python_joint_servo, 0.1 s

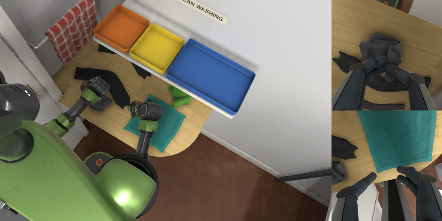R joints -18 -6 122 35 -94 128, 401 -48 149, 0 0 -100, -17 -99 0, 45, tips 0 -31 146, 12 30 147, -12 30 147. L joints -11 -10 113 -41 -111 -76, 399 233 73, 11 2 -99, -22 98 0, 0, tips 0 4 140, 12 -8 144, -12 -8 144. Torso joints 687. Base. Camera 67 -257 1284, 36 9 -93, 50 -86 11
right.servo_j([-0.322, -0.097, 2.134, 0.606, -1.642, 2.231])
right.gripper.move(0.045)
right.move_thumb(0.000, -0.031, 0.146)
right.move_index(0.012, 0.030, 0.147)
right.move_middle(-0.012, 0.030, 0.147)
left.servo_j([-0.198, -0.173, 1.977, -0.724, -1.930, -1.332])
left.gripper.move(0.000)
left.move_thumb(0.000, 0.004, 0.140)
left.move_index(0.012, -0.008, 0.144)
left.move_middle(-0.012, -0.008, 0.144)
torso.move(0.687)
base.move(0.000, 0.000, 0.000)

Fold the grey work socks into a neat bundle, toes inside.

right.move_thumb(0.000, -0.032, 0.146)
right.move_middle(-0.012, 0.031, 0.147)
left.servo_j([-0.204, -0.170, 1.971, -0.720, -1.930, -1.324])
left.move_thumb(0.000, -0.014, 0.129)
left.move_index(0.012, 0.009, 0.136)
left.move_middle(-0.012, 0.009, 0.136)
